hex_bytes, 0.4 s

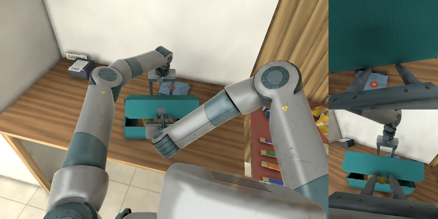R 17 667 619, -3 51 86, 100 -1 4, 44. L 10 758 879, 0 99 17, -100 0 -3, 90. Base. Camera 840, 2 70 71, 100 -3 0

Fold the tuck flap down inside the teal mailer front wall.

7A87FD8517FE7E2803A868008008008008008004CE800800800
